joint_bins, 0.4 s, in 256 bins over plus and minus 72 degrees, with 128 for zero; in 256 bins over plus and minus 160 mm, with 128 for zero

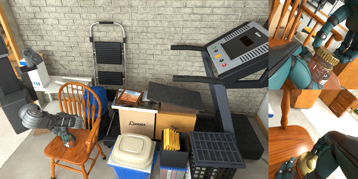R joints 53 0 -113 86 69 -100 -152, 235 -2 578, 1 2 -100, -33 -94 -2, 59, tips 14 4 125, 20 78 126, 4 78 125, -12 73 122. L joints -9 22 -47 64 -24 45 95, 233 3 507, -21 -93 -30, -95 27 -16, 72, tips 15 -6 124, 21 -93 125, 4 -91 125, -12 -90 121. Torso joints 252. Base. Camera 40 -1327 1931, 49 66 -57, 79 -61 -2

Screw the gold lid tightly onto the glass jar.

127 127 127 126 128 128 127 119 128 128 128 128 128 128 128 128 128 128 130 128 128 128 128 128 128 128 128 149 128 128 128 128 128 128 128 128 128 128 128 128 128 128 128 128
